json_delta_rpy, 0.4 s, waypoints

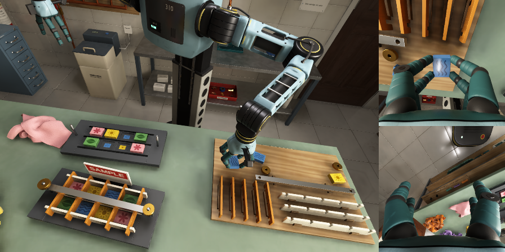R 383 -360 1096, 0 0 -100, 0 100 0, 112, tips 19 -66 131, 19 66 131, -19 66 131, -19 -66 131. L 308 493 920, 0 1 -100, 62 -79 -1, 29, tips 18 22 131, 19 -23 131, -19 -22 131, -19 23 131. Base. Camera 715 554 1500, -56 -36 -75, -61 79 7

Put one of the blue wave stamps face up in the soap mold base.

{"right": {"position": {"x": 0.6, "y": -0.2, "z": -0.4}, "rotation": {"roll": 0.1, "pitch": 0.0, "yaw": 0.0}, "thumb": {"thumb_x": 0.0, "thumb_y": 0.1, "thumb_z": 0.0}, "index": {"index_x": 0.0, "index_y": -0.1, "index_z": 0.0}, "middle": {"middle_x": 0.0, "middle_y": -0.1, "middle_z": 0.0}, "ring": {"ring_x": 0.0, "ring_y": 0.1, "ring_z": 0.0}}, "left": {"position": {"x": 63.6, "y": -117.4, "z": 37.4}, "rotation": {"roll": -0.3, "pitch": 0.0, "yaw": 23.5}, "grip": 0.12, "thumb": {"thumb_x": 0.0, "thumb_y": -9.9, "thumb_z": -3.0}, "index": {"index_x": 0.0, "index_y": 16.1, "index_z": -5.1}, "middle": {"middle_x": 0.0, "middle_y": 15.8, "middle_z": -4.9}, "ring": {"ring_x": 0.0, "ring_y": -15.8, "ring_z": -5.4}}}
